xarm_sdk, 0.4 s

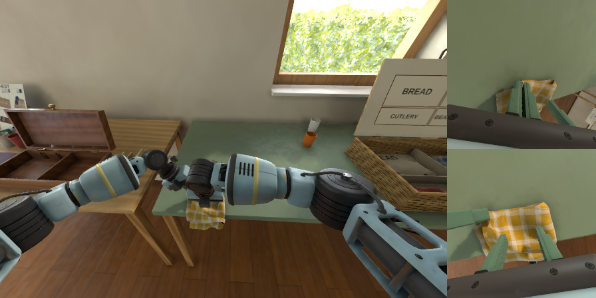R 498 75 38, 24 0 -97, 0 -100 0, 50. L 549 138 25, 0 -56 -83, 0 -83 56, 2. Base. Head 3 39. Camera 192 4 539, 78 4 -63, 5 -100 0
right.set_servo_cartesian([498.4, 74.9, 37.8, 179.9, -14.1, 0.2])
right.set_gripper_position(384)
left.set_servo_cartesian([549.1, 137.6, 25.4, 145.7, -0.1, 0.3])
left.set_gripper_position(17)
base.move(0.0, 0.0, 0.0)
head.move(2.9, 38.9)

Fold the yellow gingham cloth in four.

right.set_servo_cartesian([499.2, 75.7, 26.8, 180.0, -14.1, 0.2])
left.set_servo_cartesian([548.5, 137.7, 22.9, 146.1, 0.1, 0.3])
left.set_gripper_position(32)
base.move(0.0, -0.1, 0.0)
